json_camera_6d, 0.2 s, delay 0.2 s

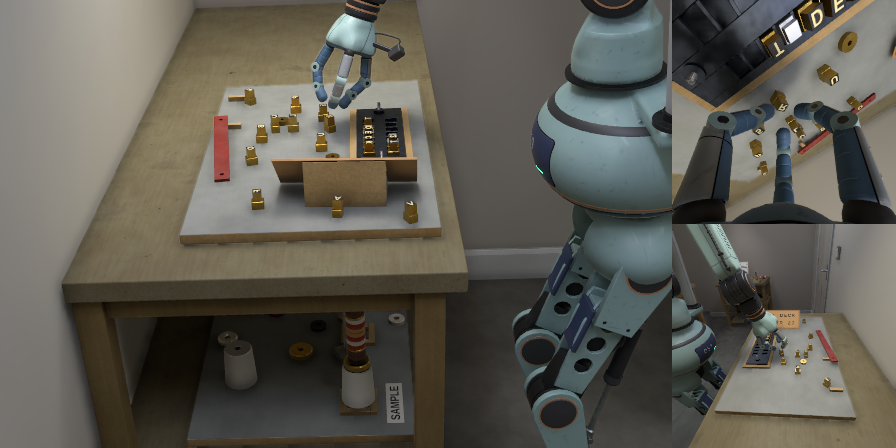R -4 -224 1722, -30 91 28, -83 -10 -55, 28, tips 0 -21 146, 19 11 146, -19 10 146. Base. Camera 722, -4 -87 -49
{"arm": {"position": [-0.004, -0.224, 1.722], "rotation": [0.472, 0.399, -0.786, -0.829, -0.104, -0.550], "gripper": 0.028, "thumb": [0.000, -0.021, 0.146], "index": [0.019, 0.011, 0.146], "middle": [-0.019, 0.010, 0.146]}, "base": [0.000, 0.000, 0.000]}

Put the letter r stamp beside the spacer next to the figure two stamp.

{"arm": {"position": [-0.008, -0.222, 1.717], "rotation": [0.455, 0.403, -0.794, -0.878, 0.055, -0.475], "gripper": 0.027, "thumb": [0.000, -0.021, 0.146], "index": [0.020, 0.010, 0.146], "middle": [-0.020, 0.010, 0.146]}, "base": [0.000, 0.000, 0.000]}
